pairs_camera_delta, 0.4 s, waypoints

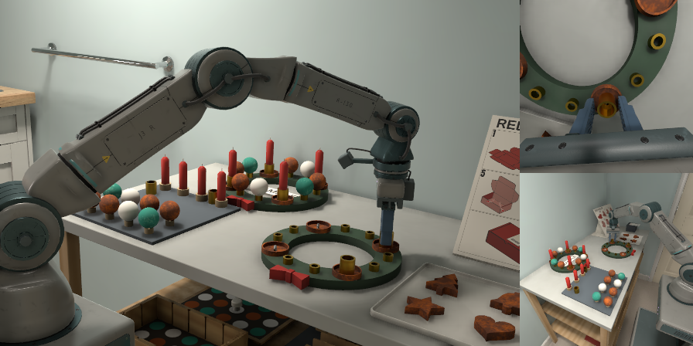R 246 120 1206, -2 96 28, 17 -27 95, 35. Base. Camera 491, 3 -96 -28

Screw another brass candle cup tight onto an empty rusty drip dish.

position x=+0 y=+1 z=+1 rotation rx=-0.1 ry=-0.1 rz=-0.1 grip=-5
